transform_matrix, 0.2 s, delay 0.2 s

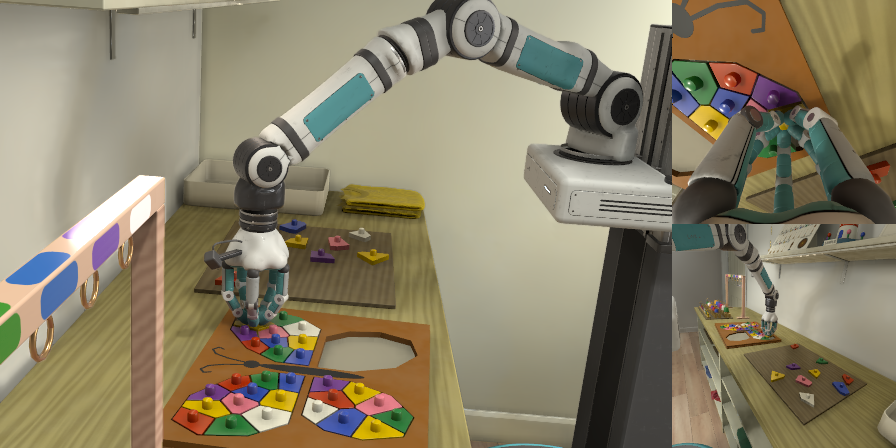R 651 331 796, 0 0 -100, 3 -100 0, 8, tips 0 -12 146, 12 -4 146, 7 10 147, -7 10 146, -12 -4 146. Base. Camera 493 1521 1313, 3 -96 -28, -100 -5 7
matrix: 1.000 0.029 -0.004 0.651 0.029 -1.000 0.001 0.331 -0.004 -0.002 -1.000 0.796; gripper: 0.008; thumb: 0.000 -0.012 0.146; index: 0.012 -0.004 0.146; middle: 0.007 0.010 0.147; ring: -0.007 0.010 0.146; little: -0.012 -0.004 0.146
base: 0.000 0.000 0.000

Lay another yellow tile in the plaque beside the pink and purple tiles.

matrix: 1.000 0.029 -0.004 0.651 0.029 -1.000 0.002 0.332 -0.004 -0.002 -1.000 0.794; gripper: 0.000; thumb: 0.000 -0.010 0.144; index: 0.007 -0.002 0.144; middle: 0.004 0.005 0.144; ring: -0.005 0.006 0.144; little: -0.007 -0.002 0.144
